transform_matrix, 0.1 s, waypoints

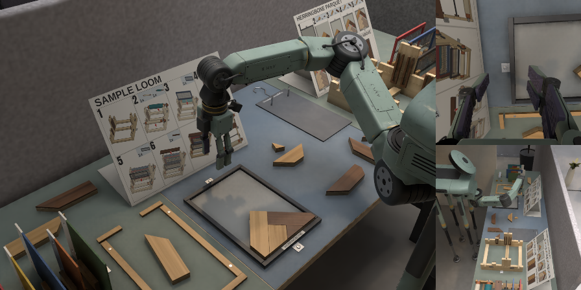R 658 189 919, 0 0 -100, -100 6 0, 63. Base. Camera -26 816 1677, 58 -54 -62, -68 -73 0
matrix: -0.056 -0.998 0.002 0.658 -0.998 0.056 0.004 0.189 -0.004 -0.002 -1.000 0.919; gripper: 0.063
base: 0.000 0.000 0.000

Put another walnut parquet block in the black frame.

matrix: -0.056 -0.998 0.002 0.658 -0.998 0.056 0.003 0.189 -0.003 -0.002 -1.000 0.919
base: 0.003 0.062 0.000
